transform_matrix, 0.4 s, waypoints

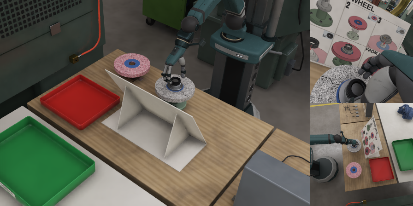R 733 58 150, 8 26 -96, 95 -30 0, 58, tips 15 10 125, 21 83 126, 4 83 125. Base. Camera 1904 761 1180, -62 -43 -65, -59 80 4
matrix: 0.291 0.953 0.079 0.733 0.917 -0.302 0.262 0.058 0.274 -0.004 -0.962 0.150; gripper: 0.058; thumb: 0.015 0.010 0.125; index: 0.021 0.083 0.126; middle: 0.004 0.083 0.125
base: 0.000 0.000 0.000

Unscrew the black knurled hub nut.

matrix: 0.290 0.954 0.080 0.733 0.916 -0.301 0.264 0.058 0.276 -0.004 -0.961 0.136; gripper: 0.057; thumb: 0.015 0.010 0.124
